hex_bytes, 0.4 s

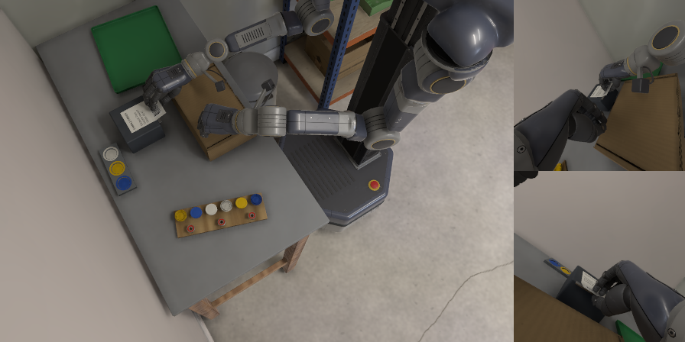R -299 1142 644, -55 77 -33, -65 -64 -41, 3, tips 15 38 123, 21 56 125, 4 57 125, -12 54 121, -28 53 110. L -127 1091 560, -27 95 17, 92 31 -25, 0, tips 15 -41 124, 21 -51 125, 4 -49 125, -12 -51 122, -27 -53 110. Base. Camera 2026, -1 93 36, 100 1 0

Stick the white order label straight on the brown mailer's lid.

7FD8497B2800800800FFF80A82E7E67FC7CD7F580A7EA7F28008008008008008007FD7FE803800800800FFF800800800800800800800800800800800800800800800800800800
